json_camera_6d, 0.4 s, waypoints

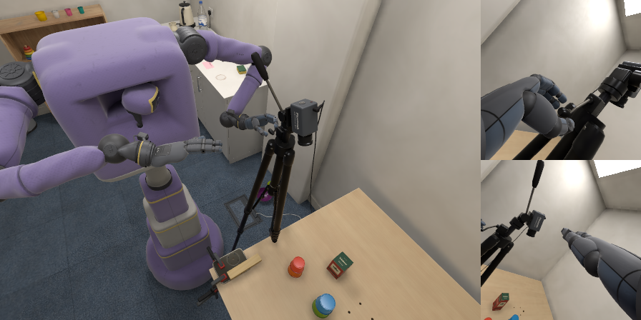R -112 11 684, 61 51 60, 79 -41 -46, 26, tips 52 88 63, 26 130 85, 7 130 85. L 113 -113 982, 49 67 -57, -85 52 -12, 31, tips 17 -17 106, 26 -64 106, 7 -64 106. Camera 1299, 0 -66 -75
{"right": {"position": [-0.112, 0.011, 0.684], "rotation": [-0.007, -0.756, 0.654, 0.789, -0.406, -0.461], "gripper": 0.026, "thumb": [0.052, 0.088, 0.063], "index": [0.026, 0.130, 0.085], "middle": [0.007, 0.130, 0.085]}, "left": {"position": [0.113, -0.113, 0.982], "rotation": [-0.211, -0.540, -0.815, -0.848, 0.515, -0.121], "gripper": 0.031, "thumb": [0.017, -0.017, 0.106], "index": [0.026, -0.064, 0.106], "middle": [0.007, -0.064, 0.106]}}

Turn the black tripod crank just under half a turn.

{"right": {"position": [-0.112, 0.011, 0.685], "rotation": [-0.007, -0.756, 0.654, 0.789, -0.406, -0.461], "gripper": 0.025, "thumb": [0.052, 0.089, 0.063], "index": [0.026, 0.129, 0.084], "middle": [0.007, 0.129, 0.084]}, "left": {"position": [0.113, -0.113, 0.982], "rotation": [-0.215, -0.532, -0.819, -0.850, 0.515, -0.111], "gripper": 0.020, "thumb": [0.016, -0.022, 0.106], "index": [0.026, -0.059, 0.106], "middle": [0.007, -0.059, 0.106]}}
